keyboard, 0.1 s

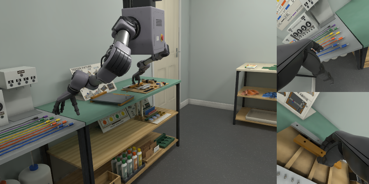R -41 501 2197, 0 100 0, -81 0 58, 29, tips 15 25 124, 22 69 126, 5 69 125, -11 40 66, -27 37 59. L -396 408 1158, 0 100 0, 94 0 -35, 96, tips 15 12 123, 26 -105 124, 5 -106 125, -16 -106 122, -40 -102 103. Base. Camera 541, -1 26 97, 100 4 0

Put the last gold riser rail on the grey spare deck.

-
